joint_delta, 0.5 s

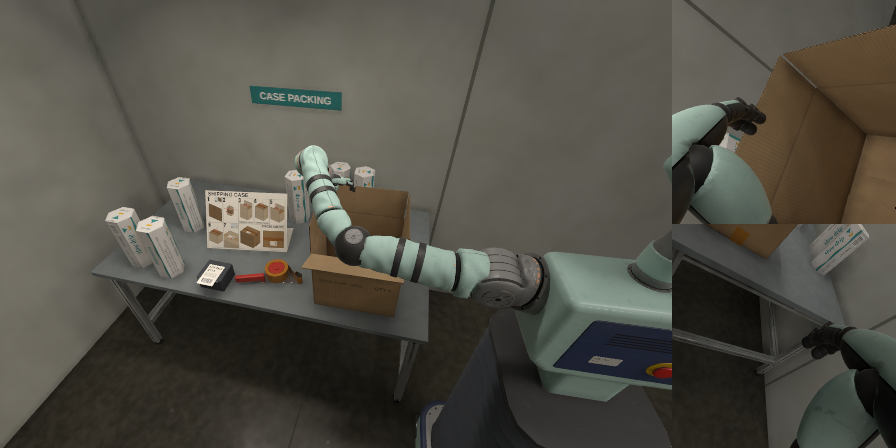R joints -5 77 -26 128 79 -46 1, 285 -278 306, 0 0 -100, 64 77 0, 81, tips 13 -31 89, 18 110 90, 4 111 91. L joints 6 90 12 62 146 -105 -25, 351 628 556, 0 1 -100, -82 57 1, 81, tips 13 31 88, 18 -110 90, 4 -111 91. Torso joints 447. Base. Camera -475 497 1157, 76 13 -64, 17 -99 0

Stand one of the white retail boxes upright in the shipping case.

R500500500500500499500500t500500500i500500500m500500500 L503500498498500499499500t500500500i500500500m499500501 B604491503
